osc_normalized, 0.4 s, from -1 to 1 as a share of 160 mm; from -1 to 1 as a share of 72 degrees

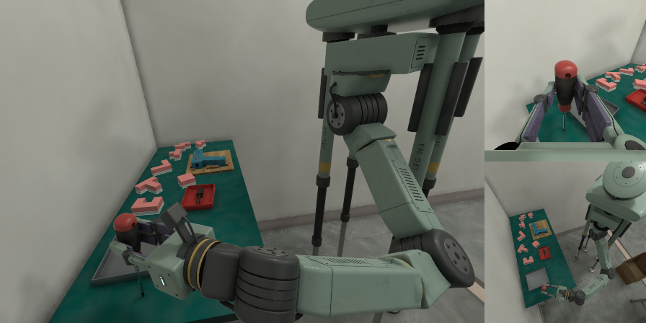R 799 -90 157, 37 -92 -11, -93 -37 -1, 32. Base. Camera 828 260 414, -57 -72 -41, -76 65 -7

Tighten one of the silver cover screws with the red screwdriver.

[0.003, -0.008, -0.019, 0.075, 0.032, -0.003, 0.54, 0.000, 0.000, 0.000]
